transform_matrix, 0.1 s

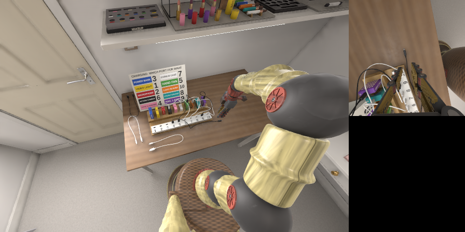R 475 -129 130, -1 1 -100, -100 -1 1, 27. Base. Camera 43 190 821, 51 0 -86, 1 -100 0
matrix: 0.014 -1.000 -0.008 0.475 -1.000 -0.014 0.012 -0.129 -0.012 0.008 -1.000 0.130; gripper: 0.027
base: 0.000 0.000 0.000

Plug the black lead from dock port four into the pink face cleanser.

matrix: 0.100 -0.995 -0.010 0.477 -0.995 -0.100 0.003 -0.139 -0.004 0.010 -1.000 0.115
